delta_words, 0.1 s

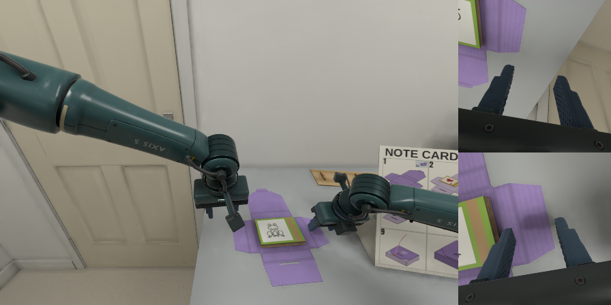R 263 422 372, -6 91 41, 100 3 7, 48. L -17 340 345, 0 94 35, -100 3 -9, 48. Base. Camera 458, 0 45 89, 100 0 0

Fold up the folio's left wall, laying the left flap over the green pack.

R right 0 tipaway 0 L right 32 down 41 near 1 tipaway 4 B500500500
